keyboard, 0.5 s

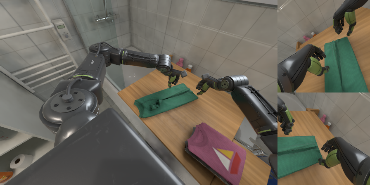R 386 486 392, -15 99 5, 32 0 95, 33, tips 15 23 124, 21 71 126, 4 71 125, -12 71 122, -28 73 110. L 221 473 431, 8 99 -12, -74 -2 -68, 33, tips 15 -23 124, 21 -71 125, 4 -71 125, -13 -72 122, -27 -73 110. Base. Head 45 52. Camera 1327, 0 79 61, 100 0 0

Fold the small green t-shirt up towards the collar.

R> d5 f10 w3 i1 e9 j1 index 0 2 0 ring 0 1 0 L> d50 f10 w35 k2 e11 l1 thumb 0 1 0 index 0 -2 0 little 0 -2 0
